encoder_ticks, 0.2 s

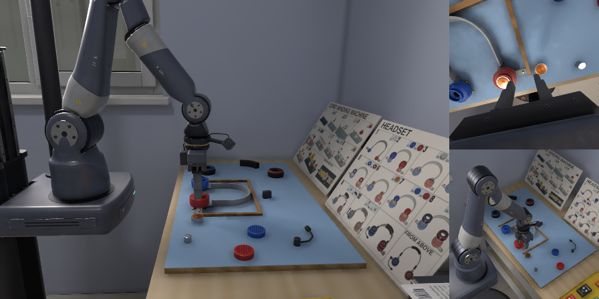R joints 4 26 117 1 38 -5, 372 -21 84, 0 1 -100, 0 -100 -1, 42. Torso joints 494. Base. Camera 396 -834 409, 6 97 -25, 100 -6 1
2096,2338,3374,2055,2481,1994,42,494,0,0,2048

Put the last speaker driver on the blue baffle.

2156,2369,3375,2051,2449,1938,42,494,0,0,2048
